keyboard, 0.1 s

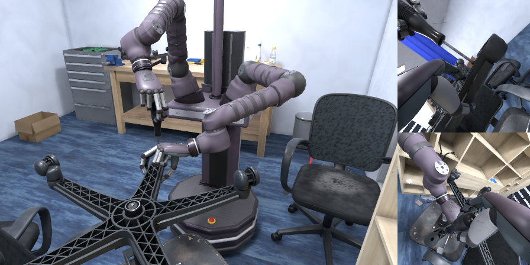R -142 304 813, 0 100 1, 50 1 -86, 26, tips 12 21 139, 25 62 140, 5 62 140, -9 36 58, -23 35 52. L -156 487 741, -58 77 -27, 81 57 -10, 44, tips 16 -9 140, 25 -66 141, 6 -69 141, -9 -36 57, -23 -36 52. Camera 1370, 0 41 91, 100 0 0

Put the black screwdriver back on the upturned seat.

R> w1 q4 x14 L> x14 thumb 0 17 3 index 2 -7 2 middle 1 -9 4
